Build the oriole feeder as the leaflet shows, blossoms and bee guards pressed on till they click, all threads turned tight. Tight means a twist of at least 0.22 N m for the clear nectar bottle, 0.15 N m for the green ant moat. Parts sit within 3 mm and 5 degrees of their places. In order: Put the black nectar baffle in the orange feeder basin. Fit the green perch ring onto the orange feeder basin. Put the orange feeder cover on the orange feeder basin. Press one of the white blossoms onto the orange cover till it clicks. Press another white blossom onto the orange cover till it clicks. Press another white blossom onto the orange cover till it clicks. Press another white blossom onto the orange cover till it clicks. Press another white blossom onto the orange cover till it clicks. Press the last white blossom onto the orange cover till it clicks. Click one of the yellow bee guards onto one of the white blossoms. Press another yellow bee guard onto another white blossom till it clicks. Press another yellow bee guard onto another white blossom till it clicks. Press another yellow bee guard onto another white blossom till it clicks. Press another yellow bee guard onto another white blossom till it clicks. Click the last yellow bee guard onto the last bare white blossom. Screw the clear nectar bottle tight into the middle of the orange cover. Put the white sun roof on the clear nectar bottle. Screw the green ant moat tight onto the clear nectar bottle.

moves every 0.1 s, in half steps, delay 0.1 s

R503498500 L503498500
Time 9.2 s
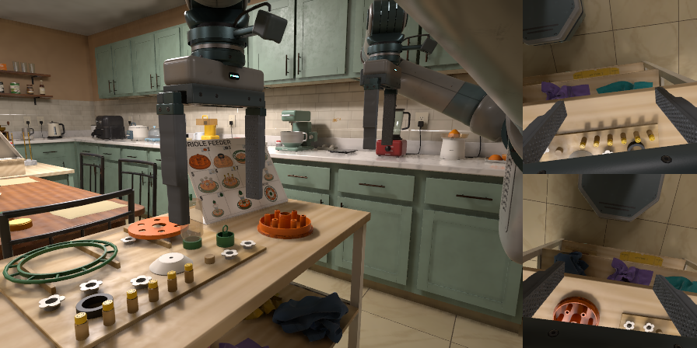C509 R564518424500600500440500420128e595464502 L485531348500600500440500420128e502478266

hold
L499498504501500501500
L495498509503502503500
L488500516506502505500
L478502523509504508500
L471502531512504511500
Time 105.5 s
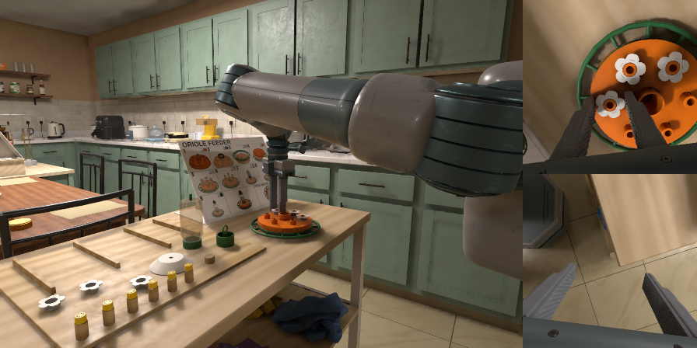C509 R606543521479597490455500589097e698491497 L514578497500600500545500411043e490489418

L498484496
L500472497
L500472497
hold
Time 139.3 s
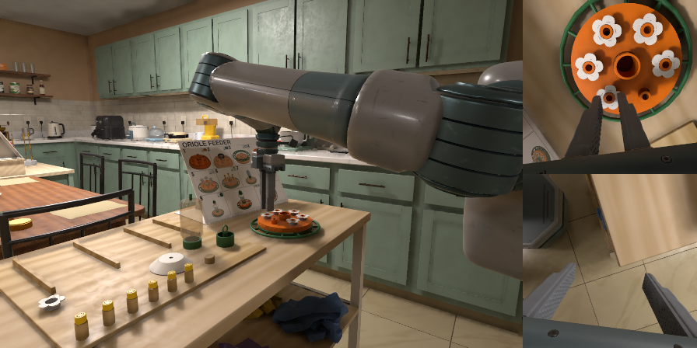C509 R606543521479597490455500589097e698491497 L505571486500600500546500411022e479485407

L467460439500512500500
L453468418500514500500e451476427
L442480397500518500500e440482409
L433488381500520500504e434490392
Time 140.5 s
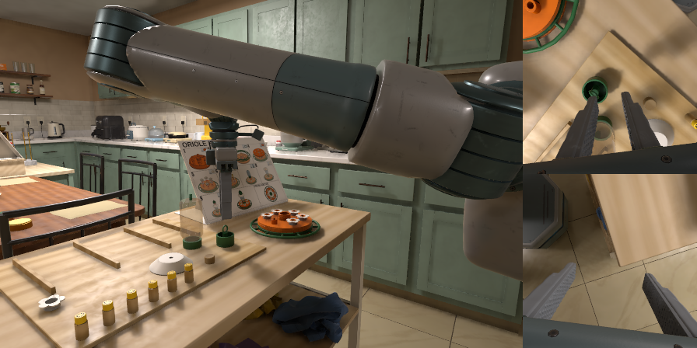C509 R606543521479597490455500589097e698491497 L475563440500600501517501401034e454481358

L401498386499524499500e483526380
L400498388499524499500e489528383
L398500386497524500500e494530388
L398502389499522501504e499532395
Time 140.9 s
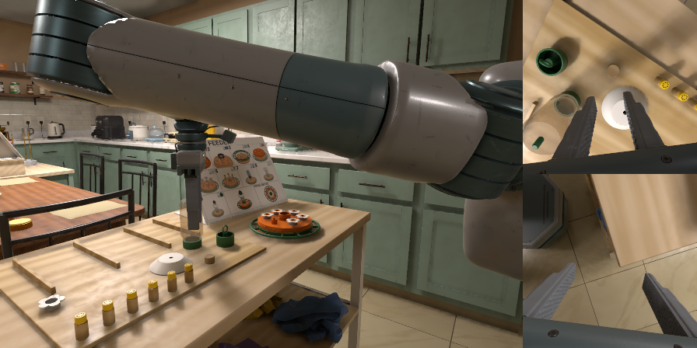C509 R606543521479597490455500589097e698491497 L459563422500600501504501400039e450485337

L395506392499522501500e502532407
L393512398499524501503e504534416
L389518402499524501500e506532429
L386524408499524501500e506532440
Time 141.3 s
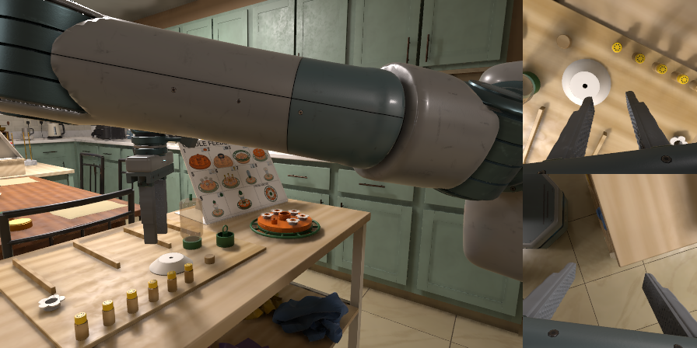C509 R606542521479597490455500589097e698491497 L442564405500600500491500400046e450491320

L383528411499524501500e507526452
L384530414499524501504
L389532419499522501500
L400532426500520503500
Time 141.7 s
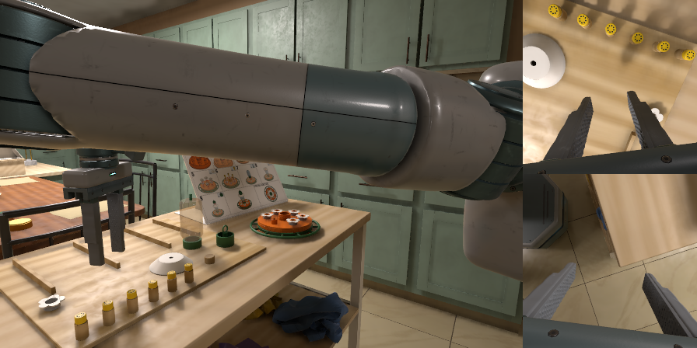C509 R606543521479597490455500589097e698491497 L423569391501600500477500403050e451496311

L417530439500516503500
L437526453500512503500
L459520470
L478514482499504501500
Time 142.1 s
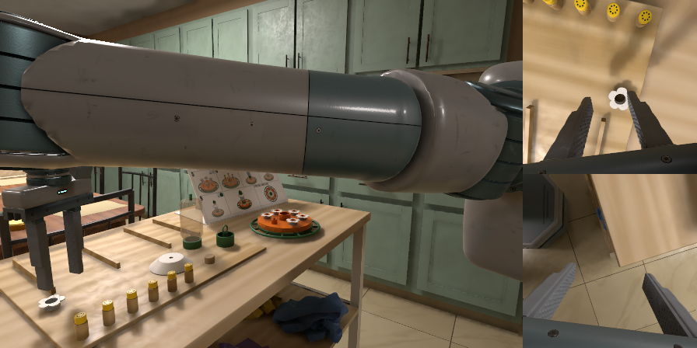C509 R606543521479597490455500589097e698491497 L408574381500600500468500405050e452499308

L491508492
hold
hold
hold
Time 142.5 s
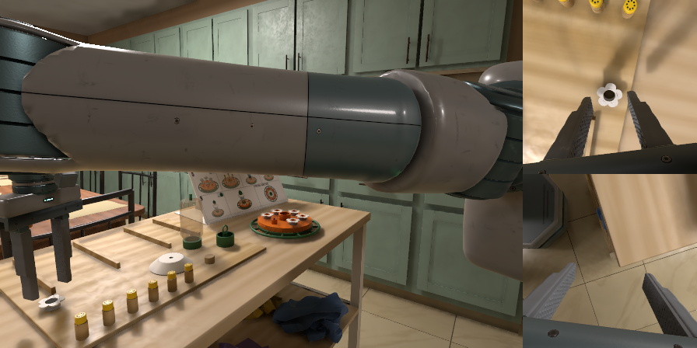C509 R606543521479597490455500589097e698491497 L405576379500600500466500406050e452500308

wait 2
L504498501
hold
L504496501
hold
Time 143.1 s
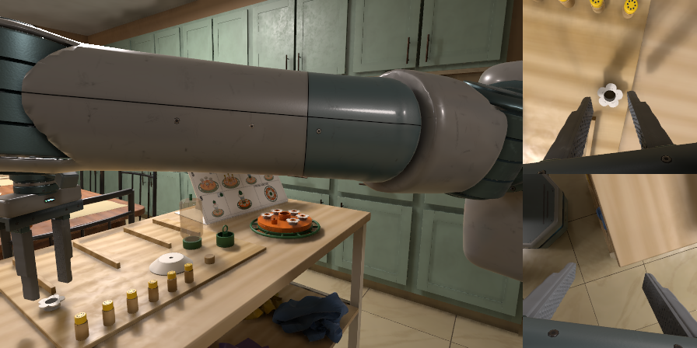C509 R606543521479597490455500589097e698491497 L405576379500600500466500406050e452500308

L503496500
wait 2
L503506500
L504516498
L503530497
L503538497
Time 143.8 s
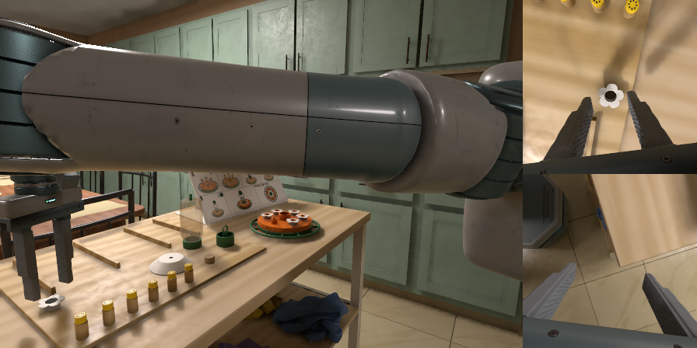C509 R606543521479597490455500589097e698491497 L405577379500600500466500406050e452500308

L503534497
L501524499
hold
hold
